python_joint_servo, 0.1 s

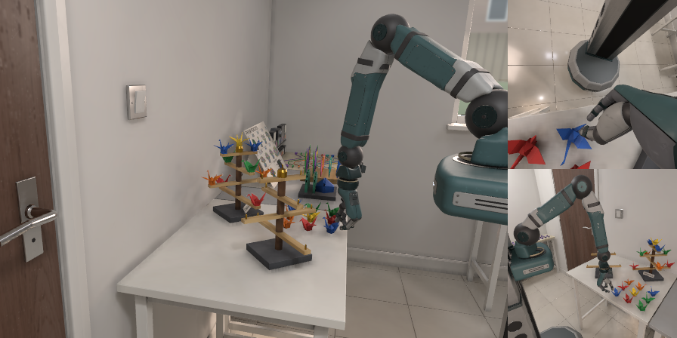R joints 23 50 121 9 -170, 428 -180 49, 51 -33 -80, -67 43 -60, 6, tips 15 32 125, 16 61 125, 6 44 74. Torso joints 715. Base. Camera 108 1005 506, 47 -85 -23, -87 -49 3
arm.servo_j([0.404, 0.876, 2.105, 0.158, -2.971])
arm.gripper.move(0.006)
arm.move_thumb(0.015, 0.032, 0.125)
arm.move_index(0.016, 0.061, 0.125)
arm.move_middle(0.006, 0.044, 0.074)
torso.move(0.715)
base.move(0.000, 0.000, 0.000)

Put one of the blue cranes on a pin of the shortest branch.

arm.servo_j([0.409, 0.922, 2.056, 0.162, -2.967])
arm.move_thumb(0.015, 0.031, 0.125)
arm.move_index(0.015, 0.062, 0.126)
